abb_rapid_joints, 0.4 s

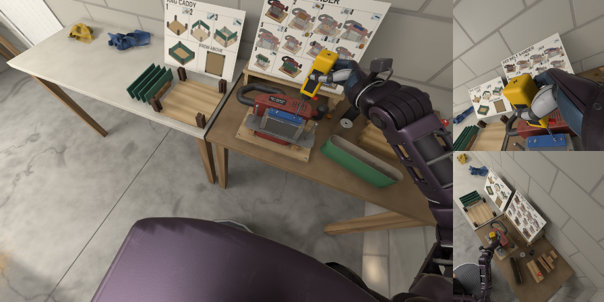R joints 47 49 -42 119 39 -46 107, 557 -80 341, 32 87 -37, 94 -35 0, 37, tips 13 12 105, 18 61 105, 4 61 105, -10 62 102, -23 66 92. Torso joints 723. Base. Head 19 61. Camera 111 18 626, 46 15 -88, 32 -95 0
MoveAbsJ [47.1,49.4,-42.1,118.7,39.3,-45.7,107.2], vmax, fine, tool0;
g_MoveTo 36.7;
Set_thumb [13.3,11.8,104.8];
Set_index [17.7,61.0,105.4];
Set_middle [4.3,61.1,105.3];
Set_ring [-10.4,61.8,102.2];
Set_little [-23.4,66.3,92.1];
Set_torso [723.1];
Set_base [0.0,0.0,0.0];
Set_head [18.5,61.3];

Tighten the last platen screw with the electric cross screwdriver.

MoveAbsJ [47.0,49.3,-42.3,118.3,39.4,-45.7,107.1], vmax, fine, tool0;
g_MoveTo 21.6;
Set_thumb [11.3,43.2,95.8];
Set_index [17.7,46.0,101.3];
Set_middle [3.8,50.6,101.3];
Set_ring [-10.4,58.7,101.3];
Set_little [-23.5,66.4,92.1];
Set_base [-0.1,0.2,0.0];
